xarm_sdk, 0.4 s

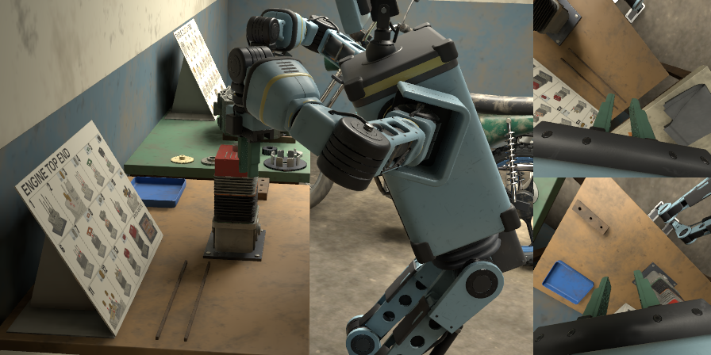R 403 -247 309, 1 1 -100, -80 59 0, 38. L 390 332 315, 0 0 -100, -56 83 0, 25. Base. Camera 292 1693 760, 4 -95 -32, -100 -6 3
right.set_servo_cartesian([403.2, -247.3, 309.5, -179.9, 0.6, -126.4])
right.set_gripper_position(294)
left.set_servo_cartesian([389.8, 331.6, 315.3, 179.8, 0.1, -146.3])
left.set_gripper_position(195)
base.move(0.0, 0.0, 0.0)

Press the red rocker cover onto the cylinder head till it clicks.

right.set_servo_cartesian([390.5, -325.6, 316.1, -180.2, 0.4, -133.4])
left.set_servo_cartesian([389.9, 331.7, 315.2, 179.7, 0.1, -146.3])
